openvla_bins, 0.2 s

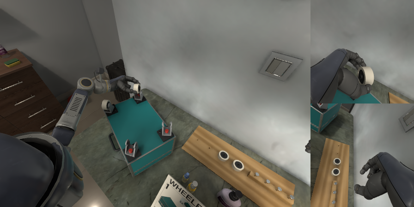R 487 157 407, 0 67 74, -40 -68 62, 17, tips 15 25 125, 15 69 126, 6 43 75, -10 40 66, -22 39 60. L -102 -82 720, 89 39 22, -15 72 -67, 43, tips 15 -17 124, 24 -74 125, 6 -75 125, -10 -42 56, -22 -42 51. Base. Camera 747, 0 -68 -74

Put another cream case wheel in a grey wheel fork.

128 128 128 128 128 128 45 128 128 128 128 128 128 128 128 128 128 128 128 128 128 128 127 129 129 128 128 128 74 128 128 128 128 128 128 128 128 128 128 128 128 128 128 128 128 128 128
